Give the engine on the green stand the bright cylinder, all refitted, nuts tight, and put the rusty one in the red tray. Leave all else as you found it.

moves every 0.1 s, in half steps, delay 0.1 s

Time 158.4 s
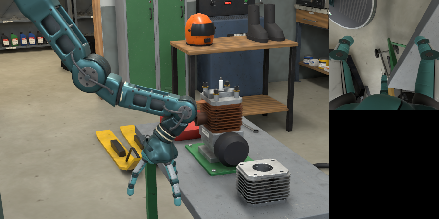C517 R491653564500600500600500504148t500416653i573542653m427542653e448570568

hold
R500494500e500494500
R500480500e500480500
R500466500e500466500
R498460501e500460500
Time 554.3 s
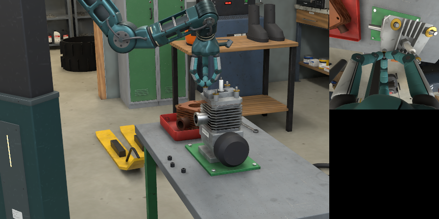C517 R529599649499600500490500400007t500489650i510506650m489506651e465558637

R498498501499580498500
R498498501499582498500t500530477
R500498500500580500500m539478459
R498498501500582500500
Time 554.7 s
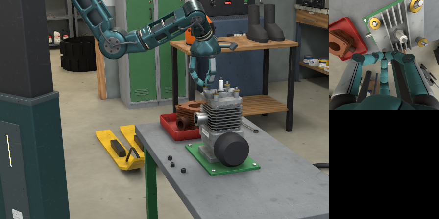C517 R529599649499600500436500423006t500489649i510506650m490506650e457563639

R498498501499582498500
R498498501499576498500t500524484i469482473m532482472
R498496501500546500500t500509496i488493493m513493493
R499498503500516500500t500499500i500500501m500500501
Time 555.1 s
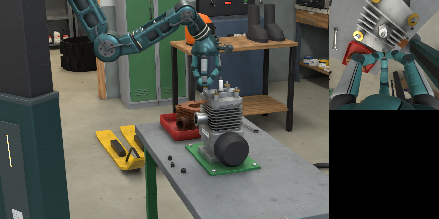C517 R529599649500600500405500469007t500489650i510506650m490506651e451565642

Ri501500500m499500500
Rt500499499i501500499m499500499
R500500500t500498500i501500499m499501499
Rt500498500i501501499m498501499
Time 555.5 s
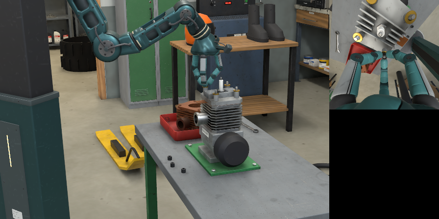C517 R529598649500600500404500472012t500486650i513507651m487507651e451566643

hold
Rt500500499
hold
Rt500498501i502501501m498501501
Rt500496502i503502501m497502501
R498500501500492500500t500495502i504502501m497502501
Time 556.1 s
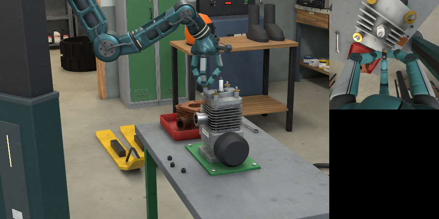C517 R529598649500600500404500472017t500484650i514508651m485509651e451565643

R498500501500454500500t500496502i503502501
R500500500500414500500m498501501
R501500497500396500500
R502500499501392502500t500502500i499499501m501499501
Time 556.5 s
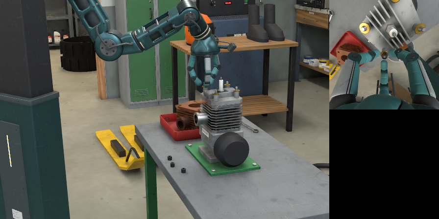C517 R529598649500600499425499434025t500479652i518510652m482510652e453565641

R502500499501392502500t500505500i497498501m504498500
R503498501502400499500t500505500i496498500m505497500
R501498502502436499500t500505500i495497500m505497500
R500500500500482500500t500505500i495497500m505497500
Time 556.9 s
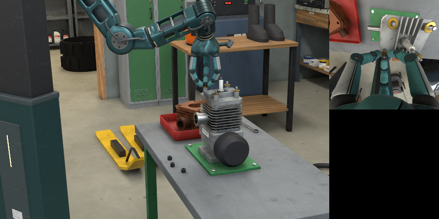C517 R529598649500600500491500400017t500484652i515508653m486508653e463559638

R499500498500532500500t500505500i495497500m505497500
R499500498500566500500t500505500i495497500m501500499
R500500500500580500500t500507496i490494494m510494494
R500500500500582500500t500521486i473485479m527484479
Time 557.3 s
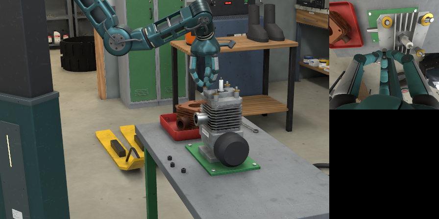C517 R529598649500600500463500407011t500487654i512507654m487507653e461560638

R500502500500582500500t500532475i461478461m539477463
R498500501499582498500t500536471i457475453m543475454
R496498500499582498500t500534473i458476454m544475453
R497498502499576498500t500527482i466480469m537479468
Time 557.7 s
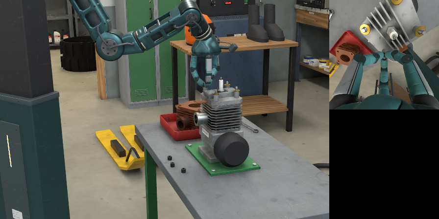C517 R529599649499600500416499446007t500490651i510506652m488507652e454564641

R498498504499548498500t500510495i487492492m514492492
R499498503499518498500t500499500i501500501m499501501
Ri501501500m498501500
Rt500499500i501501500m498501500
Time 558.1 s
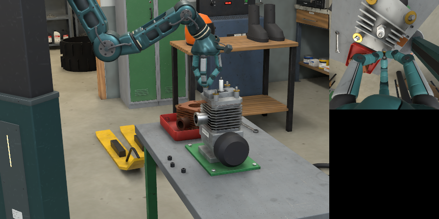C517 R529598649500600500404500472010t500488652i511507653m488507653e451565643

R498500501t500499499i501501499m498501499
Rt500494499i505503499m495503499
Rt500491500i507504499m495503500
Rt500493501i505503500
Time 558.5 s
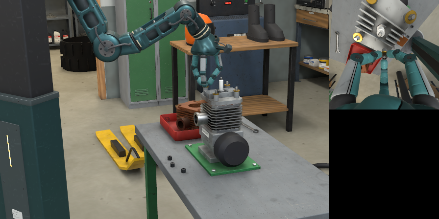C517 R529598649500600500404500472018t500484651i515509652m484509652e451566643

Rt500497501
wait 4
R498502501
hold
hold
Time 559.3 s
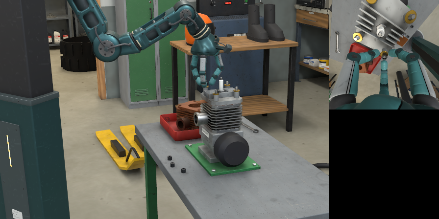C517 R529599649500600500404500472026t500479652i518511652m482511652e451566643

hold
R500500500501454502500
R499500498501408502500
R502498496502392499500
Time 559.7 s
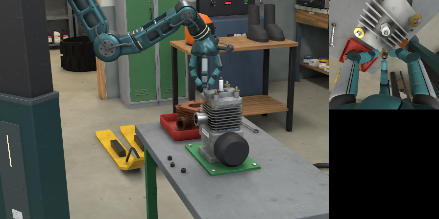C517 R529599649499600500413499450026t500479652i518511652m482511652e452565642

R503498498502392499500t500502501i499499501m502499500
R502500499500392500500t500504501i497498501m504497500
R501500502500400500500t500505500i496498500
R501498502502438499500t500506500i495497500m505497500
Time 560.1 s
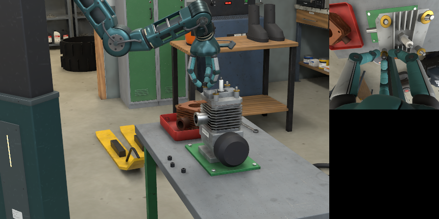C517 R529599649500600499477499403021t500482653i517510653m484509653e461561638

R500498500502484499500t500506500i495497500m505497500
R499500498500530500500t500505500i495497500m505497500
R499500498500566500500t500506500i495497500m501499500
R500500500500580500500t500502499i498499499m502499499
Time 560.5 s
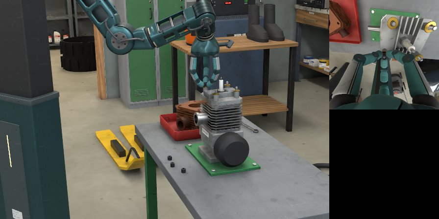C517 R529599649500600500478500402011t500487653i512507653m488507653e463559638

R500500500500582500500t500516490i480489486m520488486
R500502500500582500500t500530479i465480468m536479469
R499500498500582500500t500538469i457475452m543475453
R498498497498582501500t500536472
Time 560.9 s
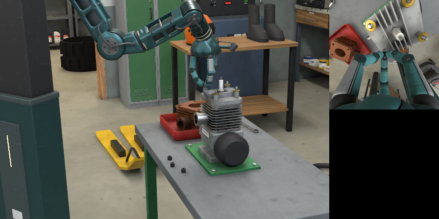C517 R530599649500600501425500433007t500491651i512507653m489506652e455564640

R494498497498576501500t500526481i463479467m536479468
R491498501499548498500t500508496i486492492m515491491
Rt500498501i501501500m501499499
Rt500498500i502501500m500500499
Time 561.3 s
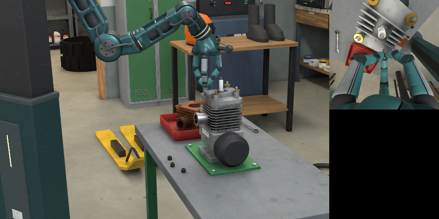C517 R530599649500600500404500472008t500491651i511506653m488507653e452565643

R496500500500500500500t500498500i502501500m499501500
Ri502501500m498501500
Rt500495500i505503500m496503500
Rt500491500i505503500m495503500
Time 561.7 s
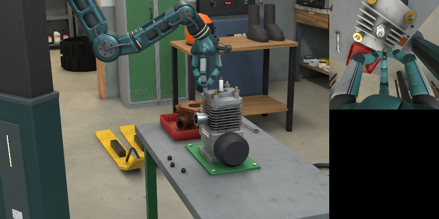C517 R529598649500600500404500472014t500487652i514508653m486508653e451566643

hold
Rt500496500
hold
hold
R502500499500466500500
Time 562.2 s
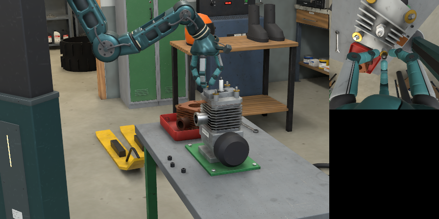C517 R529599649500600500404500472026t500478652i518511653m482510653e451566643

R500500500500430500500
R502500499500418500500
R502500499500418500500t500502501i496498500m503498500
R500500500500418500500t500504501i495497500m505497500
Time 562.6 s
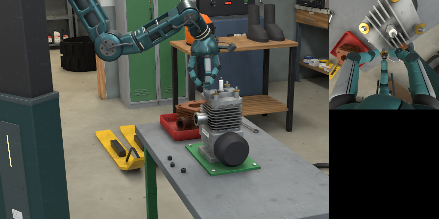C517 R529599649500600500423500436026t500478652i519511653m482510653e454564640

R500500500500424500500t500505500i494497499
R503498501501452502500t500506500i494497500m505497500
R502498499501488502500t500506500i495497500m505497500
R499500498500526500500t500505500i495497500m505497500
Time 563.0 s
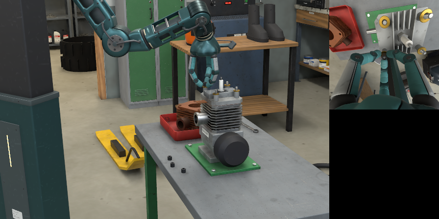C517 R529599649500600500465500406014t500484653i513507653m487508653e460561638

R497502499500556500500t500506500i499499499m501500499
R498502501500568500500t500508495i489494493m512493493
R500502500500566500500t500512493i484491490m516491490
R500500500499540498500t500504498i494497498m505497498
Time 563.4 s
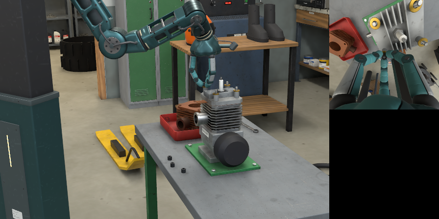C517 R529599649499600500437500423010t500487654i512507653m488507653e456563639

R500500500499514498500t500499501i500500501m499500501
Rt500498501i501500501m498501501
Rt500497500i501501500m498501500
Rt500497500i502501500m498501500
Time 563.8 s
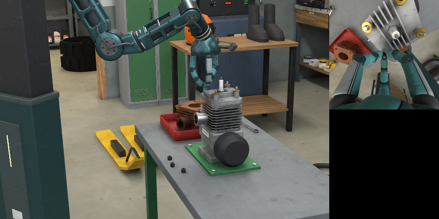C517 R529599649500600500424500435013t500486654i513507655m487508654e454564640

Rt500495500i505503499m496502500
Rt500494499i506504498m495503499
Ri504503499
Rt500498499m498501499
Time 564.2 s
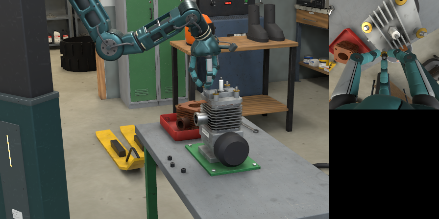C517 R529599649500600500424500435023t500480653i517510653m483510654e454564640

hold
hold
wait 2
R494480501501502502500
R483466503501504502500
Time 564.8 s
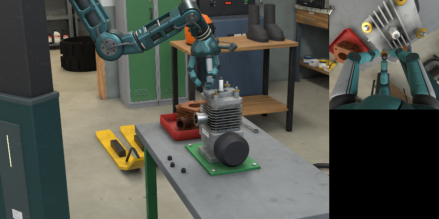C517 R529598649500600500424500435027t500478652i519511653m481511653e454564640

R455480506504508502500
R428506503506514506500
R422540493506518506500
R431568480503518505500i498499499m501499499
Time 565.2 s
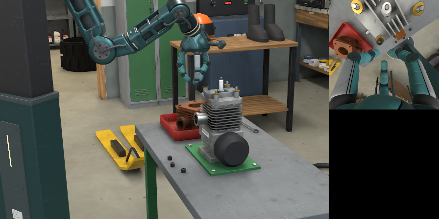C517 R518596649497600503419500442027t500478652i519511653m481511653e448567641

R440584473501518502500t500501500i499499500m501499500
R448590470500518500500
R453594472499516498500
R457596474498514497500
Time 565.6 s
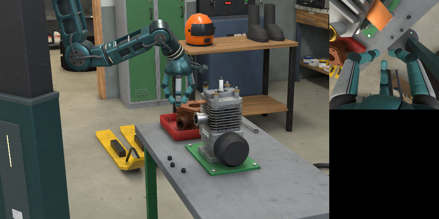C517 R505615644497600505412499453025t500479652i518510653m482510653e429572641

R462598478497514495500
R470600480497512495500
R482600485495508496500
R495596491495506499500
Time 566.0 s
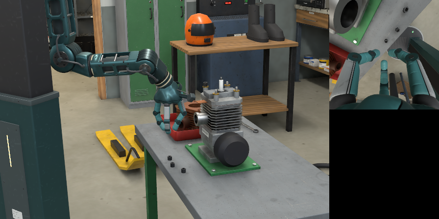C517 R498637639500600503407501462025t500479652i518510653m482510653e417573642

R502578496496504500500
R506554499496502500500
R504526500
hold
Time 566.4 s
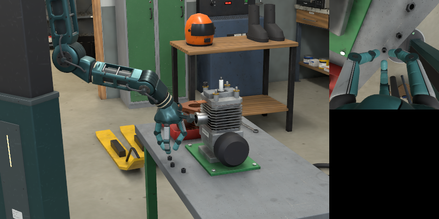C517 R498652638500600500406500465025t500479652i518510653m482510653e420573642

hold
hold
R500514500500498500500
R502526499
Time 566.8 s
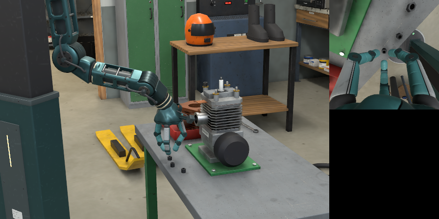C517 R498653638500600500407500464025t500479652i518510653m482510653e420573642

R502530499500498500500
R500526500
R498516501
hold
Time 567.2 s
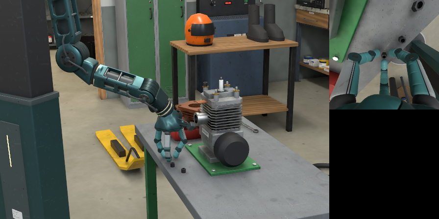C517 R498659638500600500407500463025t500479652i518510653m482510653e423573641

R500500500
Rt500503500i497498500m503498500
Rt500505500i495497500m505497500
Rt500505500i495497500m505497500
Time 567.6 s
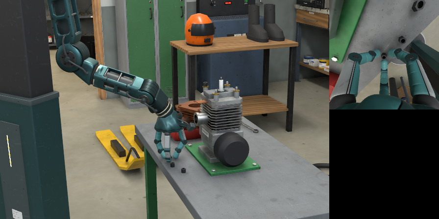C517 R498659638500600500407500463021t500481652i516509653m484509653e423573641

Rt500505500i495497499m505497499
Rt500505500i495497499m505497499
Rt500505500i495497500m505497500
Rt500502499i496498498m504498498
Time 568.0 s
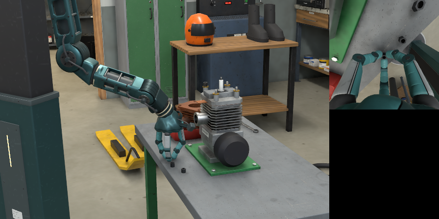C517 R498659638500600500407500463010t500487653i512507653m488507653e423573641

Rt500506496i491495494m509495494
Rt500511493i485492490m515492490
hold
hold
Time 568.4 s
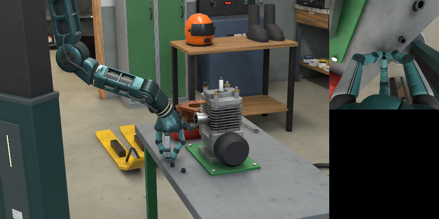C517 R498659638500600500407500463008t500487652i510506652m490506652e423573641

hold
R500482500
R500464500
R496450498502494496500
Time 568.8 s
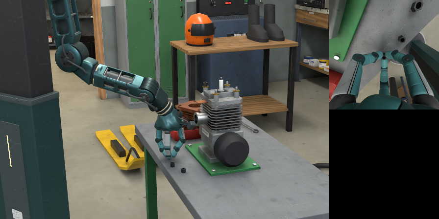C517 R498656638500600500407500463008t500487652i510506652m490506652e422573641

R493438495503486494500
R497418495502480492500
R507402496502474492500
R520398498502468496500
